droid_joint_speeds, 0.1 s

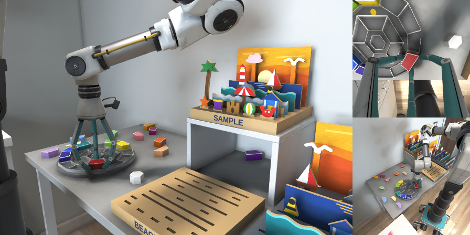R joints 75 31 -125 135 49 -72 -102, 291 -41 34, 0 0 -100, -80 -59 0, 41, tips 0 -29 199, 22 13 199, -22 13 199. Torso joints 496. Base. Camera -278 -513 346, 91 35 -24, 35 -94 -2

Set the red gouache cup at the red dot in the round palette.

[0.09, 0.02, 0.05, 0.12, 0.10, -0.06, 0.02, 0.75, 0.000, 0.000, 0.000, 0.000, 0.000, 0.000, -0.011, 0.002, 0.000, 0.000, 0.000, 0.000, 0.00]
